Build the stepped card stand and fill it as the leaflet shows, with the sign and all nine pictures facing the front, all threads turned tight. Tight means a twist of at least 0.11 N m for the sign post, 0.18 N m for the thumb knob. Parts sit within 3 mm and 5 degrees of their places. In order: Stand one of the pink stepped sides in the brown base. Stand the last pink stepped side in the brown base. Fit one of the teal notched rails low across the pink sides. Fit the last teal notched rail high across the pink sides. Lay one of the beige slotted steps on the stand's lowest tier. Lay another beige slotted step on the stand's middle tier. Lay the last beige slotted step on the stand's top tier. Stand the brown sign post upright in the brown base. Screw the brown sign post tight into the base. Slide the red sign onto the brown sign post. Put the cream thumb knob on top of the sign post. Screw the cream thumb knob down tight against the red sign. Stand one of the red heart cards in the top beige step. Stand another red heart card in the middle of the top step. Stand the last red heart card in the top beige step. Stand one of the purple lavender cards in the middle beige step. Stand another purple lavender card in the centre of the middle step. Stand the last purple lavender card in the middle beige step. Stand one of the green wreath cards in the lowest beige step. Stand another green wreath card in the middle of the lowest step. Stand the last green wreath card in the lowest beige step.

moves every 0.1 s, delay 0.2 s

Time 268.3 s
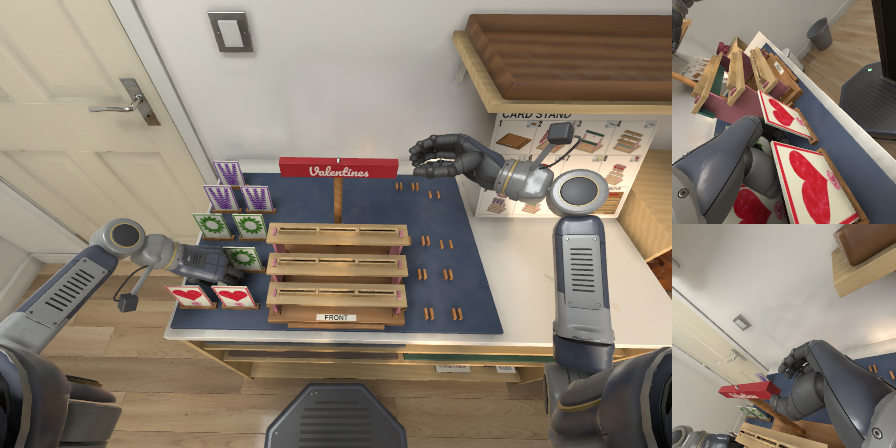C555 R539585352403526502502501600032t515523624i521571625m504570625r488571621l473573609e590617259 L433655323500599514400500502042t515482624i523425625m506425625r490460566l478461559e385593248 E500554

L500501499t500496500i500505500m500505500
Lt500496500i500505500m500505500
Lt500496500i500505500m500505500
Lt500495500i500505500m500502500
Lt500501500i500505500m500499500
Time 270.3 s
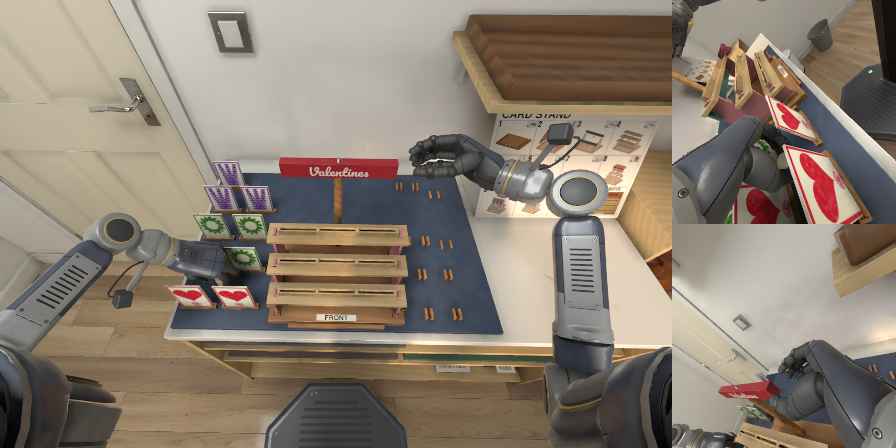C555 R539586352403526502502501600032t515523624i521571625m504570625r488571621l473573609e590617259 L433650323500599514400500502019t516471625i524439625m506434625r490459558l479460552e384591248 E500554

Lr499499499
Lr499499499
hold
Lt501486496m500508497
hold
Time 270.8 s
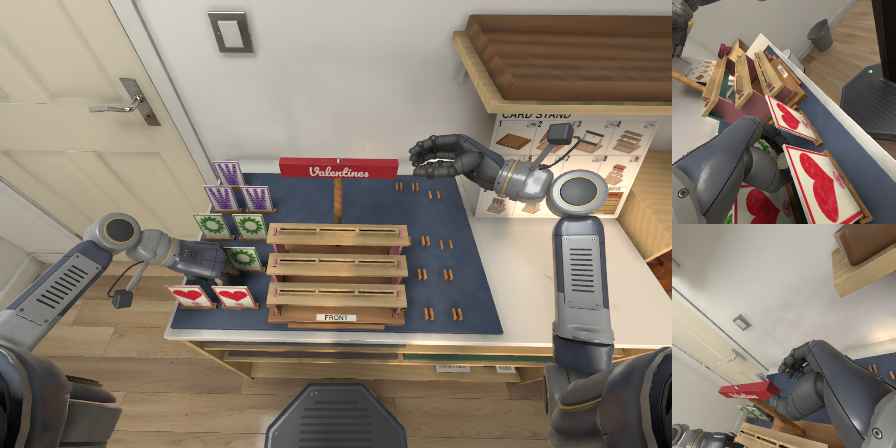C555 R539586352403526502502501600032t515523624i521571625m504570625r488571621l473573609e590617259 L433650323500599514400500502019t515471624i523439625m506434625r490458556l478458551e384591248 E500554

R500500499 L501498500i499505498
R497501499 L503495500500498500500
R493502499 L505490501500495500500
R486504498 L507485502500491500500
R481506498 L509481503500489500500
R479506499 L513474504501486500500
R480504499 L516468505501484500500e494490501
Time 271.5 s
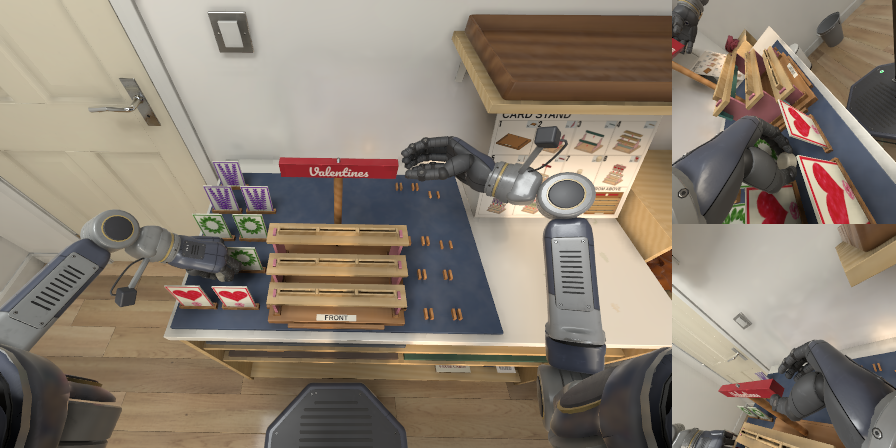C555 R534587351403526502502501600032t515523624i521571625m504570625r488571621l473573609e588618259 L435645324499599513400500492019t516471624i523439625m506434625r490458556l478458551e383591247 E500554

R485502499500501500500 L518465506500483500500
R490501499t500505500i500496500m500496500r500496500l500496500 L519464507500482500500
R496501499t500506500r500495500l500495500 L519463507500482500500
Rt500505500i500495500m500496500r500495500l500495500 L519461507500482500500
R501499500500499500500i500499500m499500500r500497500l500497500 L520460507500482500500
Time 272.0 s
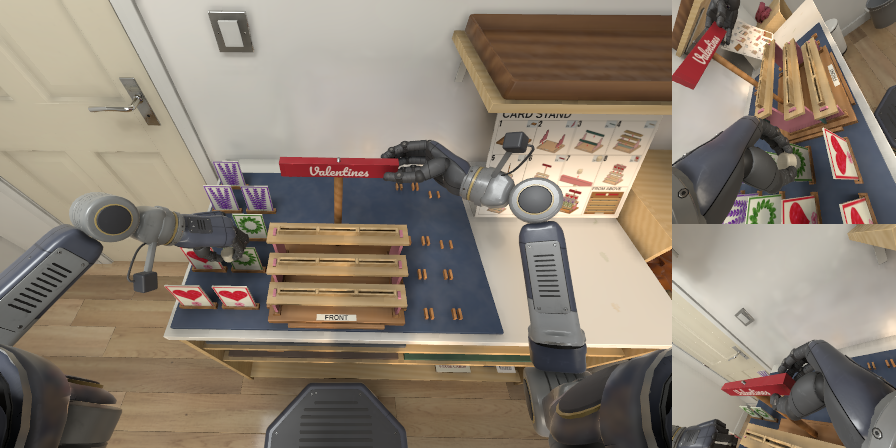C555 R526589352403526502502501600028t515525624i521568625m504568625r488569621l473570609e585620259 L444627328494599513408499461019t516471624i523439625m506434625r490458556l478458551e381585249 E500554

R501499501500498500500t501509498i500495499m500498500 L521460508500482500500e497477533
R500500502500497500500t500502499i500499500m500499500 L521460508500481500500
R500500502500497500500t501508498i500495499m500497499 L521460508500481500500
Rt500499500i500501500m500501500r500496500l500496500 L521460508500482500500
R501499499t500503500i500498500m500499500 L522461508500482500500
